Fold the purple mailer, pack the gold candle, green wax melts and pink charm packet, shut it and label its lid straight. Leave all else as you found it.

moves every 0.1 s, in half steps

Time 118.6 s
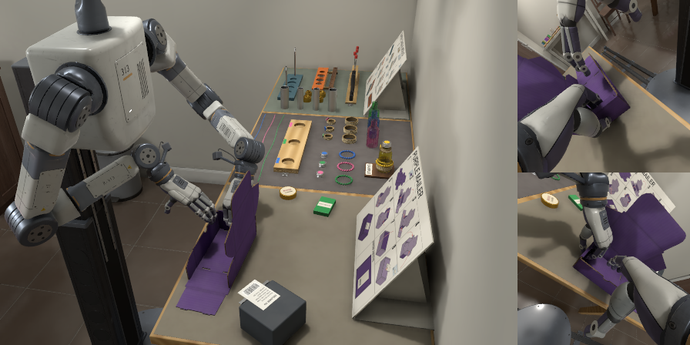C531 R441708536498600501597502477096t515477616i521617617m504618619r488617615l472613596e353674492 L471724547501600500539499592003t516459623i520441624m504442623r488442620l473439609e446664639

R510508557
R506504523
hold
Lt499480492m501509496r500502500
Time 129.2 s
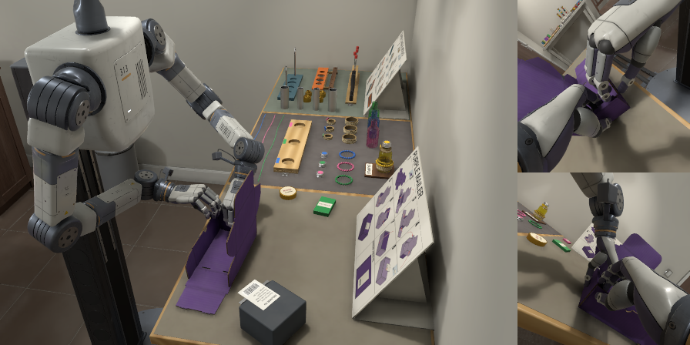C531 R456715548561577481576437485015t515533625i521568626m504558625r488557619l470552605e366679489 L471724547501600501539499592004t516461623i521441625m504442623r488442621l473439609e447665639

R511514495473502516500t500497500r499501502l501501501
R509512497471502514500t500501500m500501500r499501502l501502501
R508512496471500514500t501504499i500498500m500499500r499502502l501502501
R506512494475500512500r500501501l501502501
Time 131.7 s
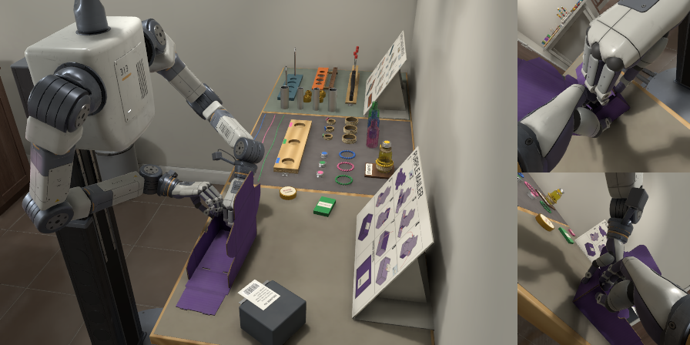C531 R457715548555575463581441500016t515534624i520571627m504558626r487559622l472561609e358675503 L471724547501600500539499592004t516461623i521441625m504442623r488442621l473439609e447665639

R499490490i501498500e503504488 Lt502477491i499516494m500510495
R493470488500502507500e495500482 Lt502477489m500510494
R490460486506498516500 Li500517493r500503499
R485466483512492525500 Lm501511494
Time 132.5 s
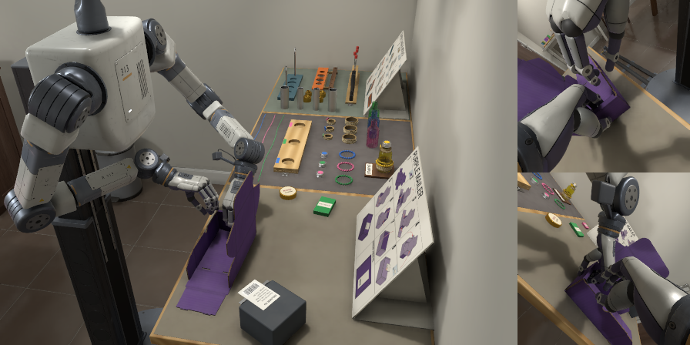C531 R452708542532592478594467500015t515534624i521570627m504558626r487559622l473561609e349671500 L471724547500600500540500592003t517460623i522441625m504443623r488444621l473439609e447665639

R489496473517486533500e491496492 L503500507500510500500
R488494471515484532500 L508500517500512500500t500477490
R487496470515482532500 L511500524500514500500
R487498470513480530500 L512500525500514500500
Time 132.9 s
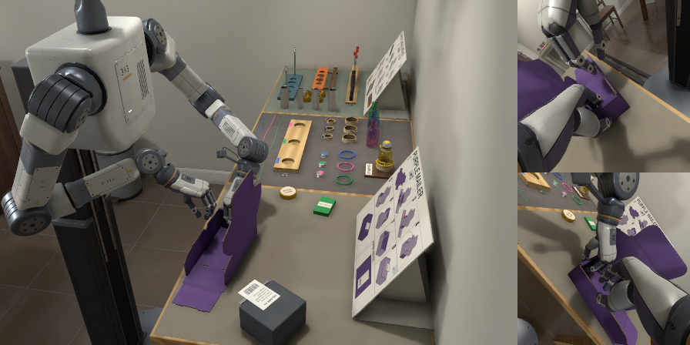C531 R449707536512599492599489509015t515534624i521570627m504558626r487559622l473561609e349671495 L472724549500600500547500588003t517460623i522441625m504443623r488444621l473439609e448663639

R484498466511474527500 L512500525500516500500
R484498463508468520500 L511500524500516500500
R482500459504464512500 L511500524500514500500
R482502459502464508500 L509502523500512500500
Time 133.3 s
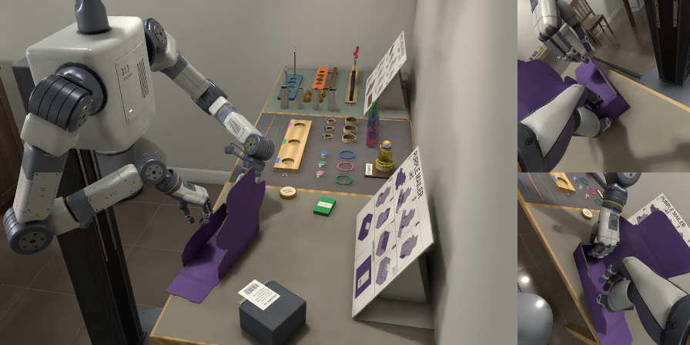C531 R445706529498600498595503531015t515534624i521570627m504558626r487559622l473561609e353674481 L475724554500600500557500582003t517460623i522441625m504443623r488444621l473439609e451661641

R483502457501462503500 L506508513500508500500
R485504454502460501500 L501514506
R488508446503460499500 L501514503t499478491m501511494
R493512435505462496500 L501514503
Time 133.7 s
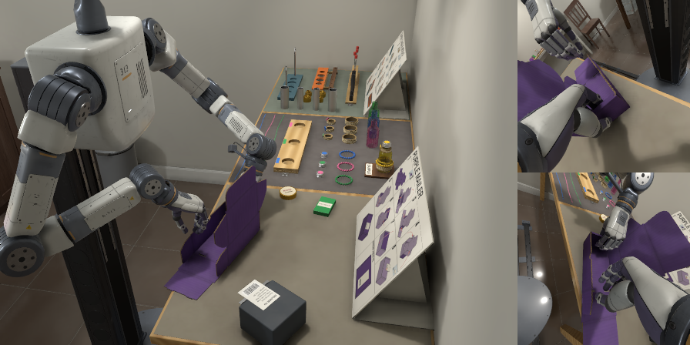C531 R441707518497600498582503556015t515534624i521570627m504558626r487559622l473561609e358670458 L475724556501600500559500580003t517460623i522441625m504443623r488444621l473440609e451660641

R502518422513468492500
R511524411519474489500
R518528404523482487500
R523528407523488487500
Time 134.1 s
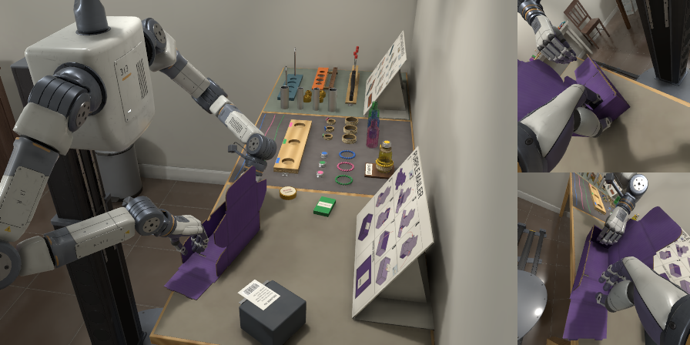C531 R443712501505599510569489572015t515534624i521570627m504558626r487559622l473561609e361652429 L475724556501600500559500580003t517460623i522441625m505443623r488444621l473440609e451660641

R522522423519492489500
R517516446514496493500 L501514503
R511514462512496493500e532456463
R510514463509496494500e522470478
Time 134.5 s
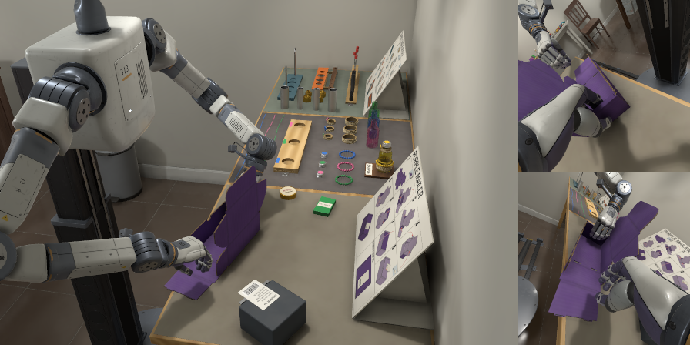C531 R446715488511597521564476573015t515534624i521570627m504558626r487559622l473561609e370637415 L475724556501600500559500580003t517460623i522442625m505443623r488444621l473440609e451661641

R510514459509496494500e503486492
R514518450512494493500e477514513
R517522442516492491500
R518518440517492489500
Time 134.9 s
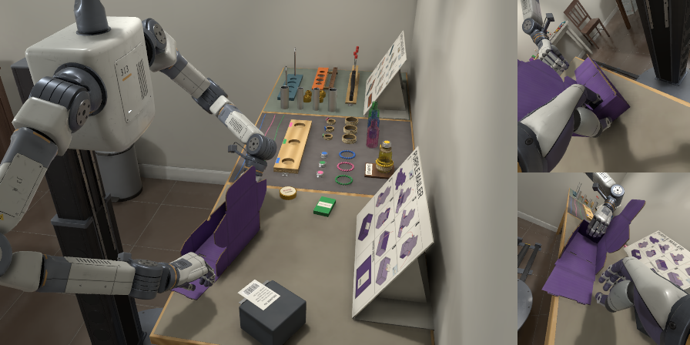C531 R449719478515594530560467573015t515534624i521570627m504558626r487559622l473561609e367639417 L475724556501600500559500580003t517461623i522442625m505443623r488444621l473440609e451661641

R513512458513496492500
R507504483
hold
hold
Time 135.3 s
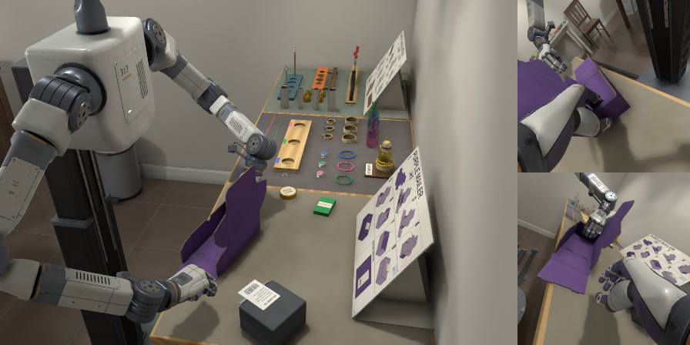C531 R451720472519592536557461572015t515534624i521570627m504558626r487559622l473561609e364643420 L475724556501600500559500580003t517461623i522442625m505443623r488444621l473440609e451661641

hold
hold
hold
R503502502
hold
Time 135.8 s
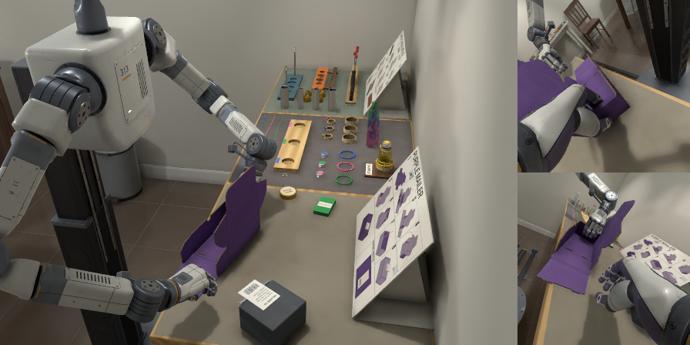C531 R451720472518592535557461572015t515534624i521570627m504558626r487559622l473561609e364643420 L475724556501600500559500580003t517461623i522442625m505443623r488444621l473440609e451661641

hold
hold
Rt516536480i506534496m501479473r503477474l507478483
Rt517541475i507535496m501480442r503476443l508473456
Rt514536475m501487448r502484444l503481451
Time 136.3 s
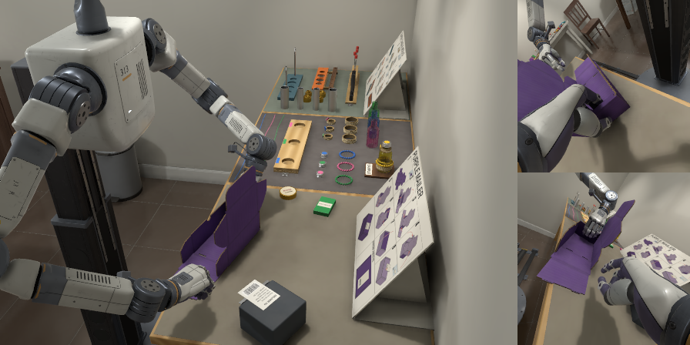C531 R451720472518592535557461572000t529567606i526600625m505536583r491533581l479534579e364643420 L475724556501600500559500580003t517461623i522442625m505443623r488444621l473440609e451661641

Rt504513488m500503470r500501468l499498467
Rt501506493i502508497m500501491r500504489l499504486
Rt500505493i501506498m500501495
Rt501505493m500501496r500501497l500501497
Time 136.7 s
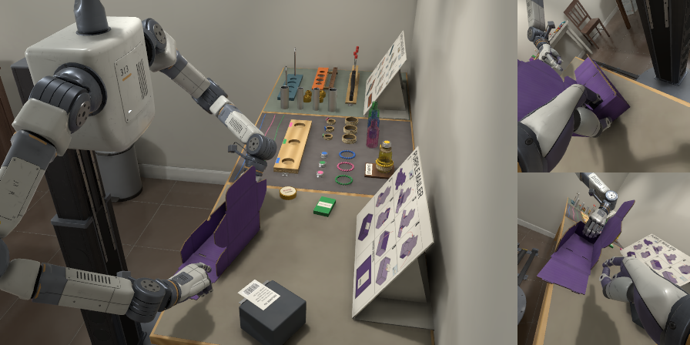C531 R451720472518592535557461572000t532578595i529609622m505539565r491537560l478537556e364643420 L475724556501600500559500580003t517461623i522442625m505443623r488444621l473440609e451661641

Rt501502498r500500498
Rl500500499
Rt500499502
Re484518521
Re473534537
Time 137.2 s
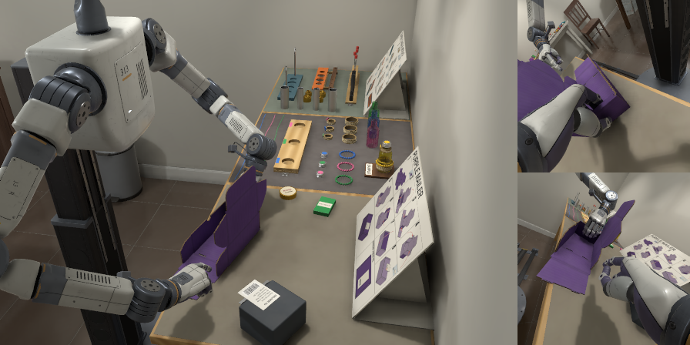C531 R451720472519592535557461572000t532578594i529610621m505541564r491537559l478538554e363644421 L475724556500600500559500580003t517461623i522442625m505443623r488444621l473440609e451661641

R502500501500500500500e470540545
Re473542547
Re475544553
Re483534544 Lt498477490m500511493
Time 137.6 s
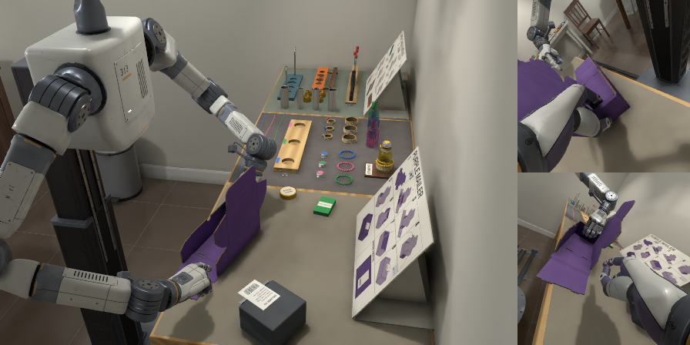C531 R451720472519592535557461572000t532578594i529610621m505541564r491537559l478538554e357653432 L475724556501600500559500580003t517461623i522442625m505443623r488444621l473440609e451661641

hold
hold
hold
hold
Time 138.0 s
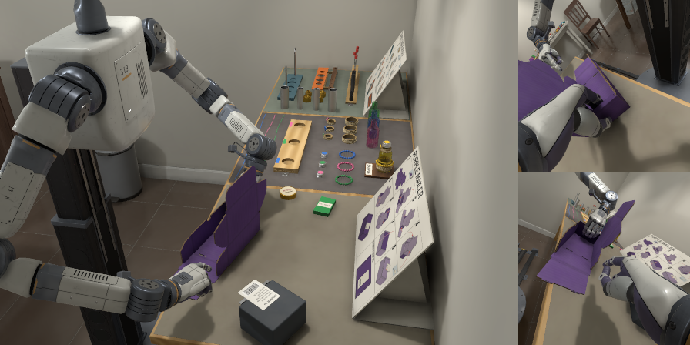C531 R451720472519592535557461572000t532578594i529610621m505541564r491537559l478538554e356655434 L475724556500600500559500580003t517461623i522442625m505443622r488444621l473440609e451660641

Re509482475
Re519464453
Re525456447
Re528458451
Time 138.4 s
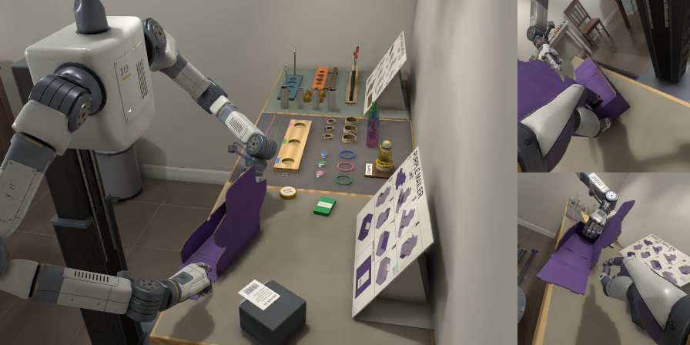C531 R451720472519592535557461572000t532578594i529610621m505541564r491537559l478538554e360649427 L475724556500600500559500580003t516461623i522442625m505443622r488444621l473440609e451660641

Re529462457
Re530464462
R517512504
R548536510
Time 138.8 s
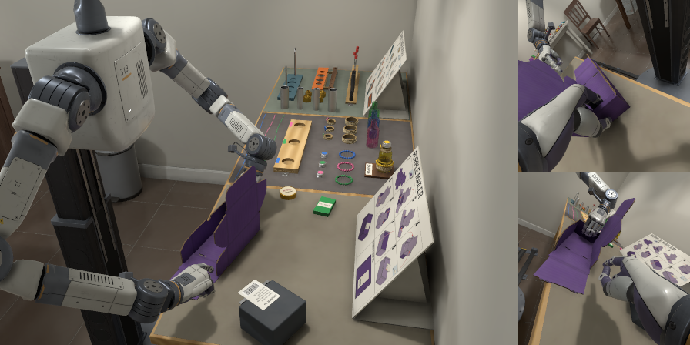C531 R453722473519592535557461572000t532578594i529610622m505541564r491537559l478538554e366643420 L475724556501600500559500580003t516461623i522442625m505443622r488444621l473440609e451660641

R567552523500498500500
R564552533e559560534
R543546540e543544529
R513534545
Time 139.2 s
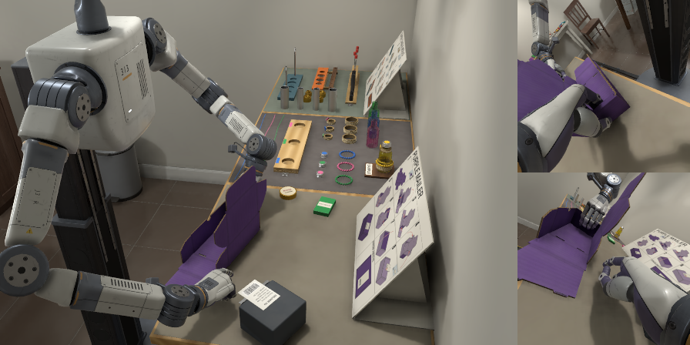C531 R464733480518592535556461573000t532578594i529610622m505541564r491537559l478538554e377656427 L475724556500600500560500580003t516461623i522442625m505443622r488444621l473440609e451660641

R483522544498502499500
R460508531497508498500
R450502522495518497500
R450498524493528496500
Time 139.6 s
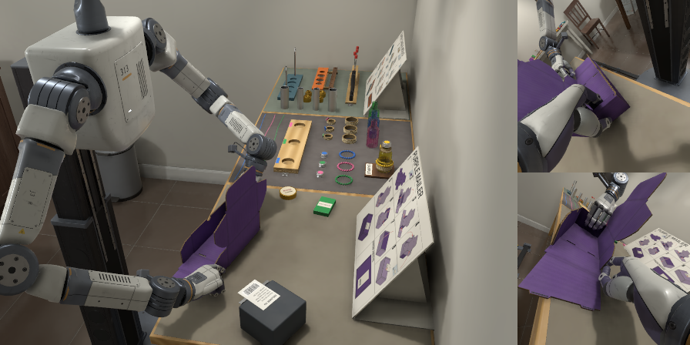C531 R456734486523592531562462568000t532578594i528610621m505541564r491537559l478538554e370656429 L475724556500600500559500580003t516461623i522442625m505443622r488444621l473440609e451660641

R455498532490534493500
R463498541488534492500
R471496548490534493500e503486485
R478496551490536493500i502499500e524496485
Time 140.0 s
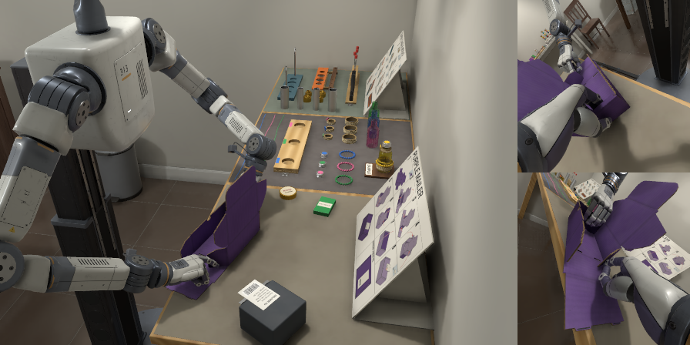C531 R449734495534593517576463553000t532578594i527609622m505541564r491537559l478538554e363653429 L475724556501600500559500580003t516461623i522442625m505443622r488444621l473440609e451661641

R486498553489536495500i503501499e517518511
R496498557489534498500e501542542
R506498559490534501500i503502499 Li498517493m500511494r501503499
R521498555490532501500
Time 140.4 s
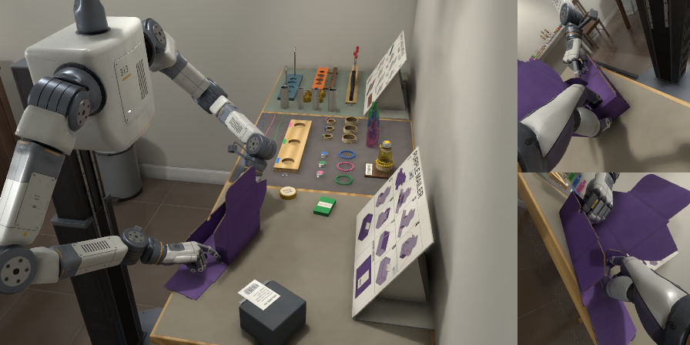C531 R449733505537593500587465534000t532578594i529608622m505541564r491537559l478538554e364660435 L475724556501600500560500580003t516461623i521442625m504443622r488444621l473440609e451661641

R532498545492528502500
R538498533493526503500i501503499
R534498520496520502500
Ri500503499
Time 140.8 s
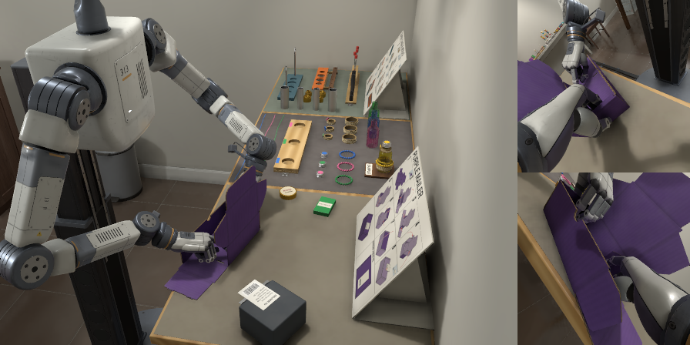C531 R455732511535593491592467521000t532578594i530609621m505541564r491537559l478538554e366669448 L475724556500600500560500580003t516460623i520442625m504443622r489445621l473440609e451661641

R506502502499502502500i500503499
Ri499503499
Lt498477490i500518492r500501500
hold
R494502494501494498500i498503499
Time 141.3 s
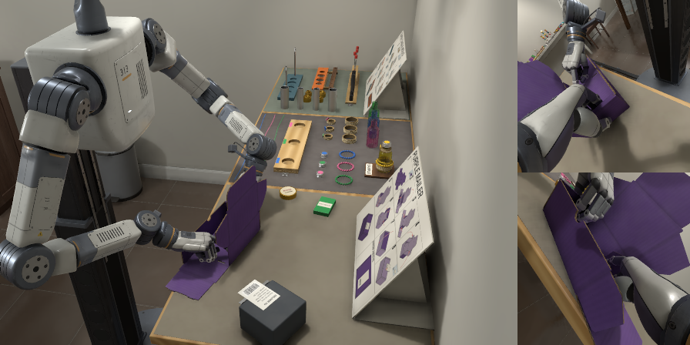C531 R455733511535593490592468521000t532578594i530610621m505541564r491537559l478538554e366670448 L475724556501600500560500580003t516460623i521442625m504443622r488444621l473440609e451661641

R476502482504482498500
R457504467506476499500
R446504447504482501500i499500500 Lr500503499
R447502436503490499500i500499501
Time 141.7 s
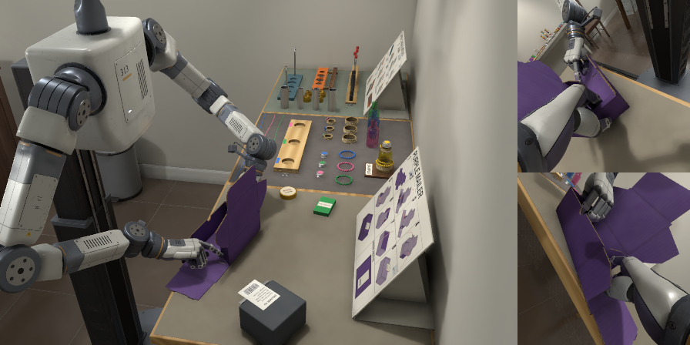C531 R447733504537593498588466532000t532578594i528612620m505541564r491537559l478538554e363661437 L475724556500600500559500580003t516461623i521442625m504443622r488445621l473440609e451661641

R446502430i500498501
R449500442502494504500i501498501
R452496468503484514500
R457494488506476521500
